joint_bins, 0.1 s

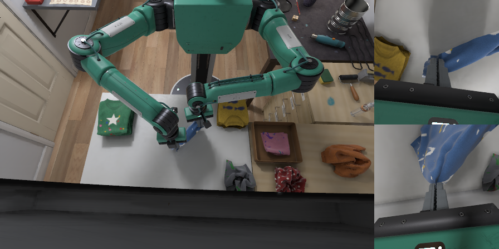R joints 108 33 -111 92 -78 69 -128, 659 -146 202, 14 12 -98, -8 99 11, 3. L joints 102 10 -98 94 93 -89 -85, 555 -40 205, 12 12 -98, 21 -97 -10, 2. Torso joints 597. Base. Camera 865 -86 970, -37 -2 -93, -2 100 -1

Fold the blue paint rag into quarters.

131 131 128 131 126 126 139 4 130 128 128 126 126 128 116 2 129 128 128 128
